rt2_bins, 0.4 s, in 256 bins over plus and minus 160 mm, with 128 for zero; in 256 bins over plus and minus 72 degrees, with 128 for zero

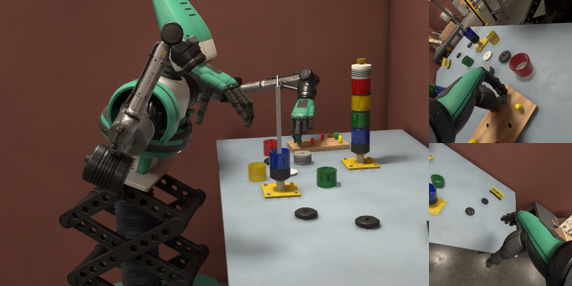R 379 -400 280, 0 0 -100, 100 0 0, 96, tips 15 -12 123, 21 106 124, 4 106 125, -13 107 122, -28 104 102. L 479 291 47, 0 0 -100, 15 99 0, 3, tips 15 -36 124, 24 -51 126, 7 -58 125, -10 -40 62, -21 -39 56. Base. Camera 672 -1636 580, -24 93 -27, 97 23 -6

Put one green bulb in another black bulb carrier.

0 128 128 128 128 128 128 0 128 128 128 128 128 128 128 128 128 128 128 128 128 128 128 136 124 182 128 128 143 255 128 128 128 128 128 128 128 128 128 128 128 127 128 128 127 128 128 128
